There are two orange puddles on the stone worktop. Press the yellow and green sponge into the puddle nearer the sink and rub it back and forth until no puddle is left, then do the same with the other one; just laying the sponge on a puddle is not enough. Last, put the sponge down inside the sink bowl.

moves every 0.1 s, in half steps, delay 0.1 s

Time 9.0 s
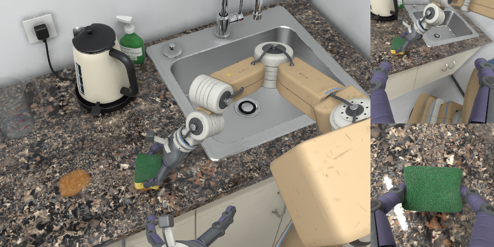C551 R473746411440580501502500600069t500457646i500543647e550692449 L499683345516548586596472497126t500575646i500426647e460674248

R501530498i500494500
R501532498
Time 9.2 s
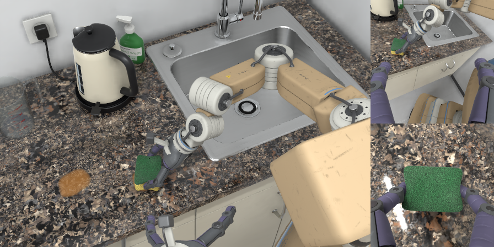C551 R473748411440580501502500600069t500457646i500543647e551693449 L499683345517548586596472497126t500575646i500426647e460674248

R505524504
R515512520
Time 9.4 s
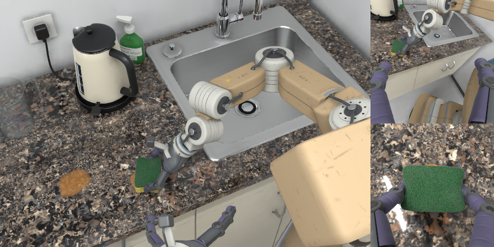C551 R473752411440580501502500600070t500457646i500543647e552695449 L499683345517548586596472497126t500575646i500426647e460674248

R521504538
R520502548
